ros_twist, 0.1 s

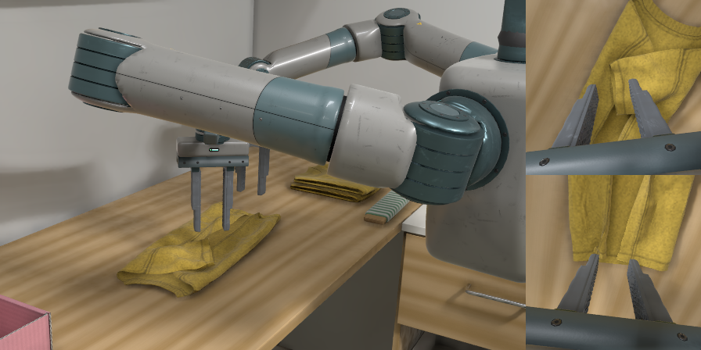R 666 -169 878, 1 0 -100, 97 23 1, 40. L 556 95 893, 0 0 -100, 67 74 0, 43. Base. Camera -261 1043 1372, 57 -77 -29, -80 -60 4

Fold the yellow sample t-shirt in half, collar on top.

right_twist: {linear: {x: -0.015, y: -0.005, z: 0.000}, angular: {x: 0.04, y: 0.01, z: -0.29}}
right_gripper: {position: 0.040}
left_twist: {linear: {x: 0.019, y: -0.015, z: 0.005}, angular: {x: 0.00, y: 0.00, z: -0.29}}
left_gripper: {position: 0.043}
cmd_vel: {linear: {x: 0.000, y: 0.000}, angular: {z: 0.00}}
